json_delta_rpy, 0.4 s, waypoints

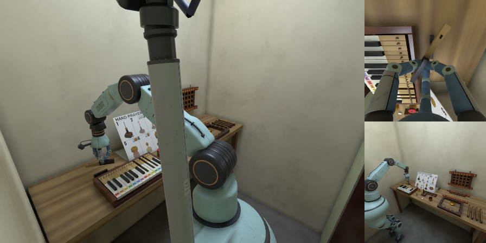R 593 93 105, -1 2 -100, 86 -52 -2, 4, tips 0 -16 146, 5 5 145, -5 5 145. Base. Camera -252 411 649, 61 -70 -37, -75 -66 1

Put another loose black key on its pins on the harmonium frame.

{"arm": {"position": {"x": -50.5, "y": -93.3, "z": 11.7}, "rotation": {"roll": 0.6, "pitch": 0.7, "yaw": -24.5}, "grip": 0.17, "thumb": {"thumb_x": 0.0, "thumb_y": 25.7, "thumb_z": -15.5}, "index": {"index_x": -27.7, "index_y": -18.0, "index_z": -25.7}, "middle": {"middle_x": 26.6, "middle_y": -17.0, "middle_z": -23.8}}, "base": {"forward": 0.1, "left": 0.0, "turn_left": 0.0}}
